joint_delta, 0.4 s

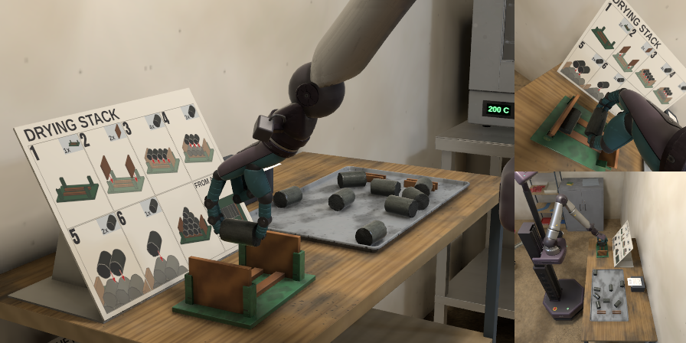R joints -60 40 -33 113 31 0 6, 496 230 115, 0 0 -100, 100 5 0, 50, tips 15 14 124, 23 79 125, 6 79 125, -10 42 56, -22 42 51. Torso joints 760. Base. Camera -154 1231 502, 51 -82 -25, -85 -53 -1

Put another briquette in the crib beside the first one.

R509500513503499489499485t501514499i499493499m500493499r500500500l500500500 B500500500
